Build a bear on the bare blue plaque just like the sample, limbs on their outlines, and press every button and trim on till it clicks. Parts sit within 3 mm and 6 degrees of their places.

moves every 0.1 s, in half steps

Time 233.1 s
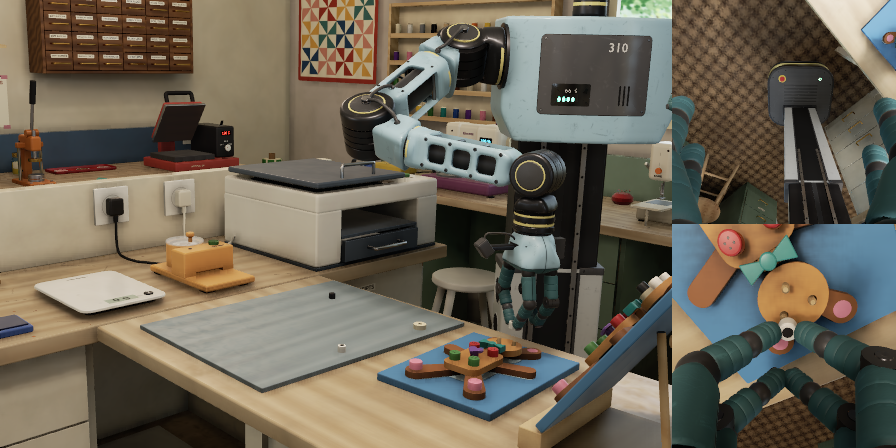C512 R575595536499600500471500596007t518491631i519514631m481506630r481495631e516528582 L643514542500600500400500503112t519566631i519434631m481434631r481566631e713478568

R515506505
R505502502
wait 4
R499500503
R496500501
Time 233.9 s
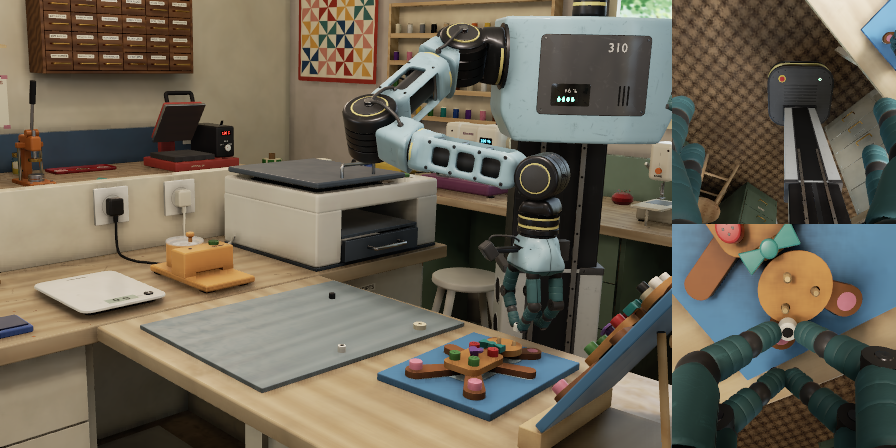C512 R577596536499600500471500596007t518491631i519514631m481506630r481495631e517529582 L643514542500600500400500503112t519566631i519434631m481434631r481566631e713478568

hold
hold
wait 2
R501500502
R498504501
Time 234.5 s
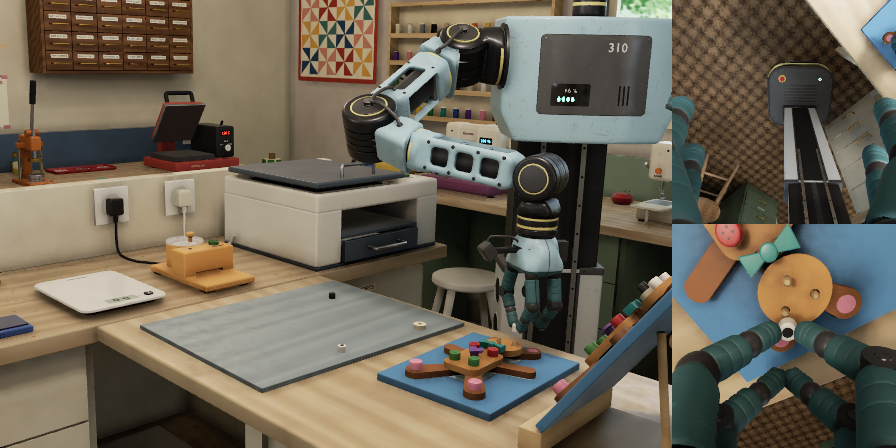C512 R576596536499600500471500596007t518491631i519514631m481506630r481495631e517529582 L643514542500600500400500503112t519566631i519434631m481434631r481566631e713478568

R497508499
R495512498
R496512499
R496512501
